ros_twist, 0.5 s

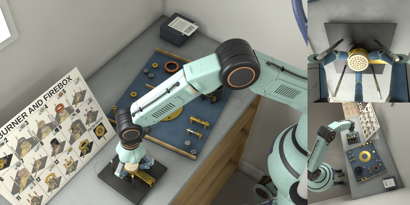R 424 421 50, 2 -1 -100, -87 49 -2, 54, tips 0 -35 136, 30 17 136, -31 18 137. Base. Camera -48 901 1229, 39 -49 -78, -79 -61 0

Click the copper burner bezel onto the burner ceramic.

twist: {linear: {x: 0.000, y: 0.000, z: 0.070}, angular: {x: 0.00, y: 0.00, z: 0.00}}
gripper: {position: 0.054}
thumb: {thumb_x: 0.000, thumb_y: 0.000, thumb_z: 0.000}
index: {index_x: 0.000, index_y: 0.000, index_z: 0.000}
middle: {middle_x: 0.000, middle_y: 0.000, middle_z: 0.000}
cmd_vel: {linear: {x: 0.000, y: 0.000}, angular: {z: 0.000}}
